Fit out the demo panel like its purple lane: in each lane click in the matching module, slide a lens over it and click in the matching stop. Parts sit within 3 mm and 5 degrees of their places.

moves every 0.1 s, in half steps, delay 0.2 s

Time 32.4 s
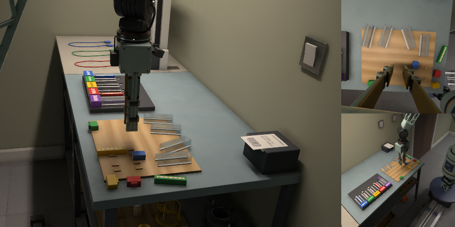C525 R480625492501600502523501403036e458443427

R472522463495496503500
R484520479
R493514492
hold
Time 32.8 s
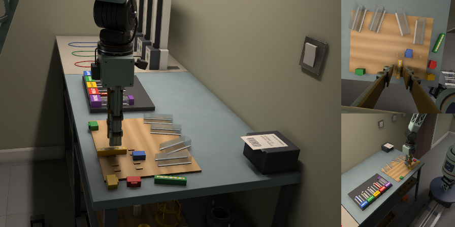C525 R472630482501600501527500404036e455443427

hold
hold
R503510501
R503518501501500502500
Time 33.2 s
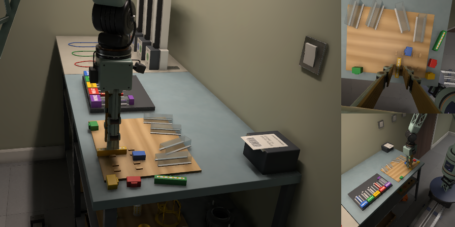C525 R471632481500600500527500404036e456443428

R501520502
R500514500
R500510500
R500506500
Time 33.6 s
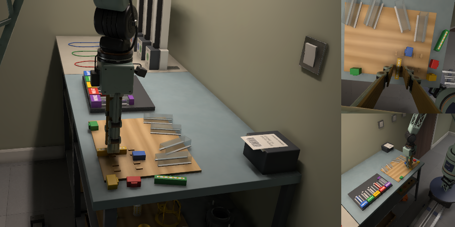C525 R472635481499600500527500404036e457446430

hold
hold
R500500500500500500464
hold
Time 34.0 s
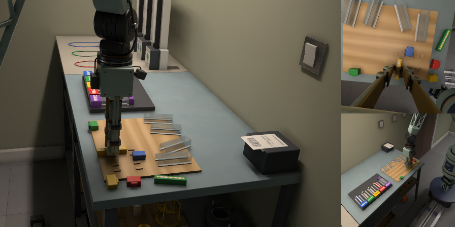C525 R472636482499600500527500404036e457446431

hold
hold
hold
hold
hold
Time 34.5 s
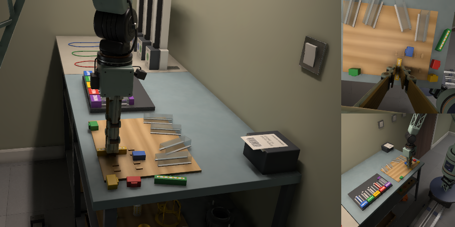C525 R472636482499600500527500404015e457446431

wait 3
R499482510
R497466523
R491456549
R488460576
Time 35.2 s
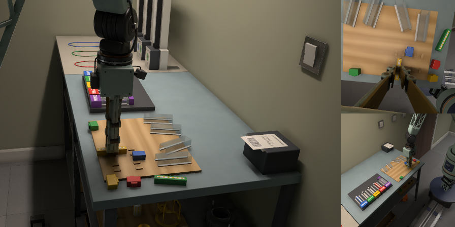C525 R472634483499600500527500404015e456444429

R484466594
R482470602
R481478605
R480480606
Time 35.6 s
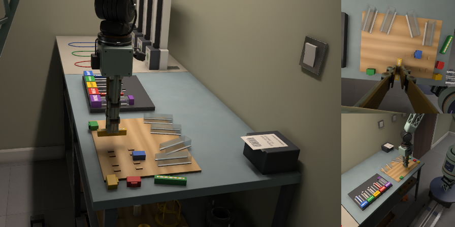C525 R469625499500600498527499404015e452447433

R481486608
R481488608
R482492607
R482494607
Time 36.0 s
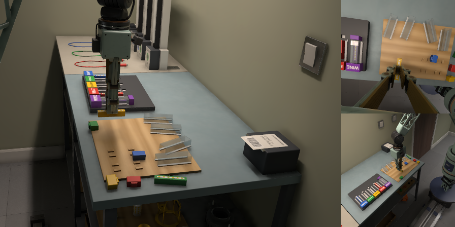C525 R465621521500600498527498404015e449454443

R481494608
R480498610
R482500609
R482504609
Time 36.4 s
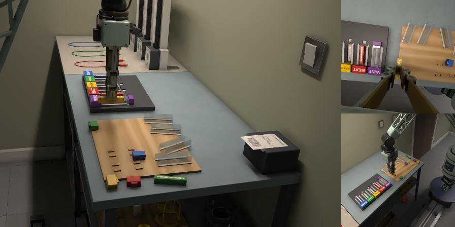C525 R462619544499600498527498404015e447465455

R481506608
R481508605
R484510601505498501500
R485514598
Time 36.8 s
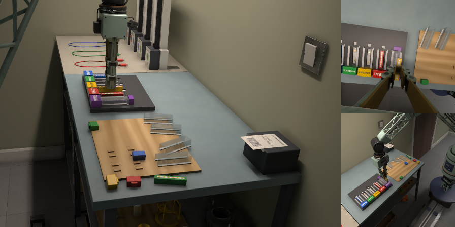C525 R458619567499600498527498404015e445480468

R484520594
R484524585
R488528571
R491532558
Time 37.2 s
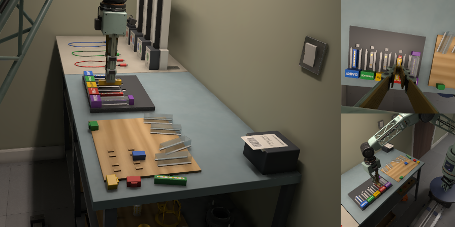C525 R455622587499600498528498404015e444498480

R496532537
R497530520
R500516509
hold
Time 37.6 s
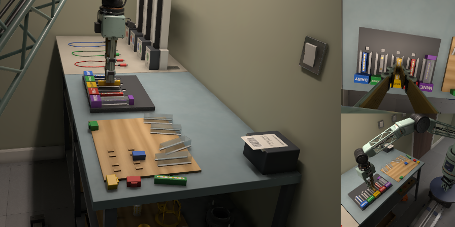C525 R453628597499600499528499404015e443510486

hold
R500500500
hold
hold
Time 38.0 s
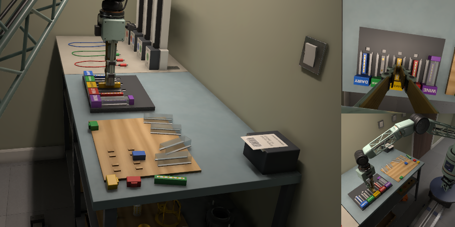C525 R453630598499600500528500404015e444509486

hold
R499500498
hold
hold
hold
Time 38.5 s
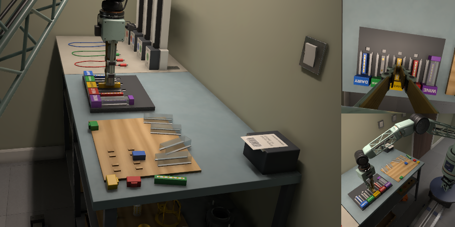C525 R453630598499600500528500404015e443509486

R500508500
R500516500499500498500
R501518502
R500512500
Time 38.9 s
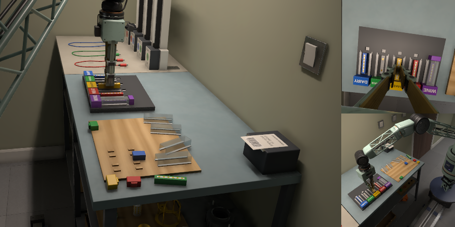C525 R453631598499600500528500404015e443510486

R500510500
R498510501
hold
hold
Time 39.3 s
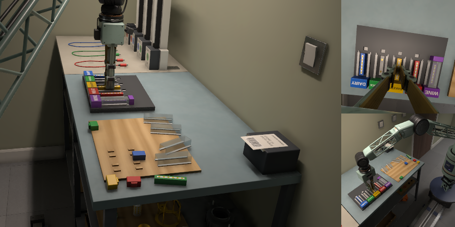C525 R453633598500600500528500404015e443511487

hold
R500512500
R500520500
R500526500
R500532500500500500500
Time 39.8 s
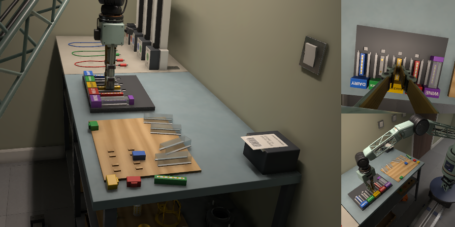C525 R453634598500600500528500404015e443512487

hold
R500528500
R500514500
R500500500
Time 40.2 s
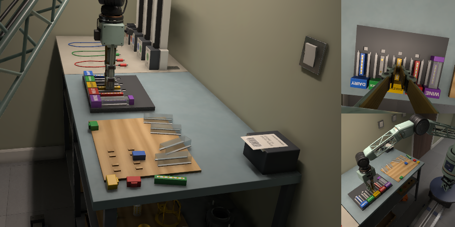C525 R453634598499600500528500404015e443512487

R500496500
hold
R500498500
R500500500
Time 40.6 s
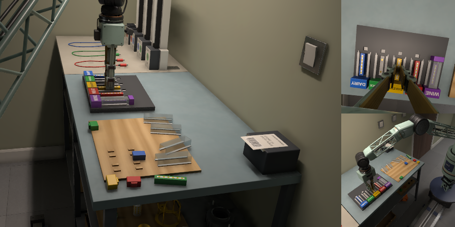C525 R453634598499600500528500404015e443511486

R500502500
hold
hold
R500502500500500500510
R500500500500500500506
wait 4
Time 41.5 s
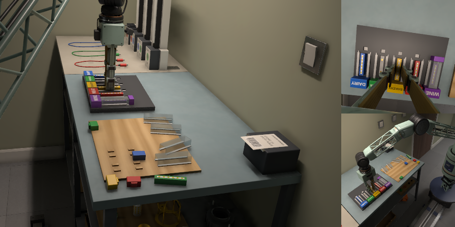C525 R453634598499600500528500404021e443511486

R500500500500500500507
hold
hold
hold
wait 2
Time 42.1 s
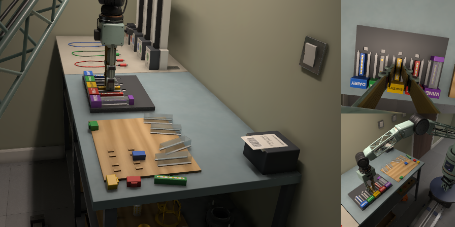C525 R453634598499600500528500404028e443511486

R503492494
R507478484
R515466466500500500508
R524464445500502500500
R533468424498504501500
R539472411498504501500
